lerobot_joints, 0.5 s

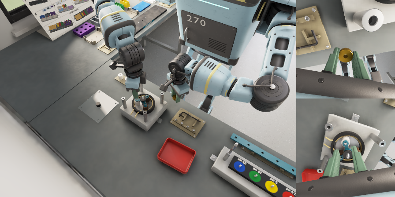R joints 123 21 -115 92 -79 70 127, 505 -92 140, 0 0 -100, -87 -49 0, 26. L joints 92 19 -94 110 70 -87 65, 370 27 53, 0 0 -100, -45 -89 0, 28. Torso joints 456. Base. Camera 872 272 781, -46 -38 -80, -60 80 -3
{"right_j1.pos": 122.7, "right_j2.pos": 21.0, "right_j3.pos": -114.9, "right_j4.pos": 92.0, "right_j5.pos": -78.6, "right_j6.pos": 69.7, "right_j7.pos": 126.9, "right_grip.pos": 24, "left_j1.pos": 91.8, "left_j2.pos": 19.3, "left_j3.pos": -93.9, "left_j4.pos": 110.3, "left_j5.pos": 70.0, "left_j6.pos": -86.8, "left_j7.pos": 65.1, "left_grip.pos": 26, "t1.pos": 456.4, "forward.pos": 0.0, "left.pos": 0.0, "turn_left.pos": 0.0}

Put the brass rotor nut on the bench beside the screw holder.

{"right_j1.pos": 122.7, "right_j2.pos": 21.1, "right_j3.pos": -114.9, "right_j4.pos": 92.0, "right_j5.pos": -78.6, "right_j6.pos": 69.7, "right_j7.pos": 126.9, "right_grip.pos": 24, "left_j1.pos": 89.4, "left_j2.pos": 19.1, "left_j3.pos": -95.6, "left_j4.pos": 108.3, "left_j5.pos": 67.3, "left_j6.pos": -84.7, "left_j7.pos": 63.2, "left_grip.pos": 0, "t1.pos": 456.5, "forward.pos": 0.1, "left.pos": 0.0, "turn_left.pos": 0.0}
